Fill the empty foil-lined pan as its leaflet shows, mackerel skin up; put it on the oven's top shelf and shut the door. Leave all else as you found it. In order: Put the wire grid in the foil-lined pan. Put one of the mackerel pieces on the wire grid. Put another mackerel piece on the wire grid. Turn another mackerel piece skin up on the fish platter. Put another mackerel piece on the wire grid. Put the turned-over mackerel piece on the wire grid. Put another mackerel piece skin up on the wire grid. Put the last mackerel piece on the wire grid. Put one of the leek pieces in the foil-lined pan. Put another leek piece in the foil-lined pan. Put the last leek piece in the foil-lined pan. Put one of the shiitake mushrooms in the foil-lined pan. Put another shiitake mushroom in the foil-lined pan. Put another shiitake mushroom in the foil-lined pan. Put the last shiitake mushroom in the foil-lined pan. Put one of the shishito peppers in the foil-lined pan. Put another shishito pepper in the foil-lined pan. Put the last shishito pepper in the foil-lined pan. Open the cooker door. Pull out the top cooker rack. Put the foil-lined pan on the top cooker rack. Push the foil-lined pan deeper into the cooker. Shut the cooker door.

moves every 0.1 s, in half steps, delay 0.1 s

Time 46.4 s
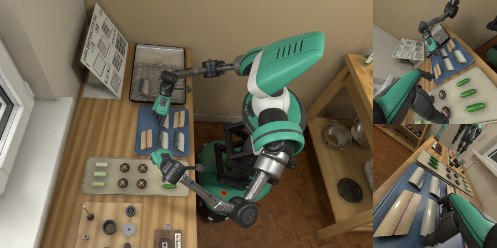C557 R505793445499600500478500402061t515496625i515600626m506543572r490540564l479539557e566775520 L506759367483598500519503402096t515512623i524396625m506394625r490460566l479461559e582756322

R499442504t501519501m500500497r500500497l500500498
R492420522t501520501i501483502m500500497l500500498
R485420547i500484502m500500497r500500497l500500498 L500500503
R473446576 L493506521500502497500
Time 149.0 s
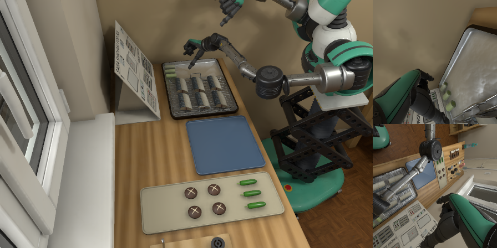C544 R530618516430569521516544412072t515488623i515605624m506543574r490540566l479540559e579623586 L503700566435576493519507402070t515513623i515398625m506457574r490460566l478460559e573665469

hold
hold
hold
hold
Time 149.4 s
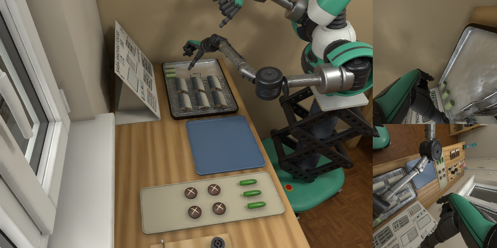C544 R529618515431569521517544412072t515488623i515605624m506543574r490540566l479540559e580623586 L502701565436576493519507402070t515513623i515398625m506457574r490460566l478460559e574665469

hold
hold
hold
hold
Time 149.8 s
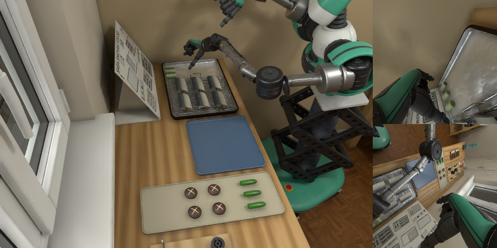C544 R529618516431569521517544412072t515488623i515605624m506543574r490540566l479540559e580623586 L503700565436576493519507402070t515513623i515398625m506457574r490460566l478460559e574665469

hold
hold
L502500490501496499500t500491501i500504500
L504500475504490499500t500485501i500509500
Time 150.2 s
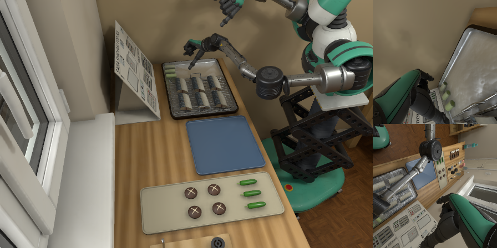C544 R530618516431569521517544412072t515488623i515605624m506543574r490540566l479540559e580623586 L503700565436576493519507402070t515513623i515398625m506457574r490460566l478460559e574665469

L505500452507482499500t500485499i500509500
L509500432509476498500t500488494i500506498
L511502417510470496500t500490489i500508490
L511502409512466495500t499497494i500510485
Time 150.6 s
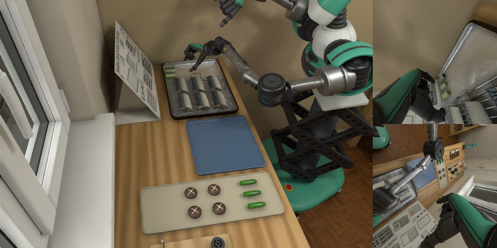C544 R529618516431569521517544412072t515488623i515605624m506543574r490540566l479540559e580623586 L504700557438577489530511405046t516495622i515410626m506457574r490460566l478460559e575667462

L510504404513464496500t500497493i500503492e519516429
L512504403514464495500t500497495i500501495e522512432
L512502403513464496500t500493495i500501502m500500499r500500499
L512500403512464495500t500499497i500502497m500499500r501500500
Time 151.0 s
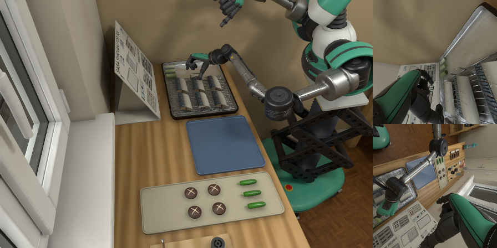C544 R529618516431569521517544412072t515488623i515605624m506543574r490540566l479540559e580623586 L506701535444581482555520418035t516487611i515418613m506457574r490460566l478460559e579670447

L512502403512464495500t500499500i500502500m500500499
L512502403513464494500t500497500i500504499m500500498r500500498l501500498
L512504403514462495500t500501500i500499499m500500501r499500500l501501500e532504446
L510502401513462496500i500498498m500500501e534500448
